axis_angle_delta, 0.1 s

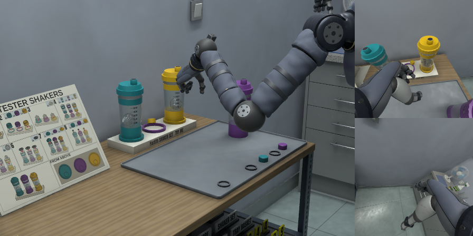R 589 -30 449, 0 0 -100, 100 0 0, 96, tips 15 -12 123, 21 106 124, 4 106 125, -13 107 122, -28 104 102. L 456 522 197, 30 -35 -89, -61 -79 11, 27, tips 15 -17 124, 16 -75 125, 6 -44 74, -10 -40 66, -21 -39 60. Base. Camera -1439 1007 738, 93 -21 -31, -22 -98 0

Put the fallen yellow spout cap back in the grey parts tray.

right position: 0.0 0.0 0.0
left position: 1.7 3.0 -3.1; rotation: -0.29 -0.32 0.90 13.3; gripper: 2.8; thumb: 0.0 0.0 0.0; index: 0.0 -0.1 0.0; middle: 0.0 0.0 0.0; ring: 0.0 0.0 0.1; little: 0.0 0.0 0.0
base: 0.0 0.0 0.0
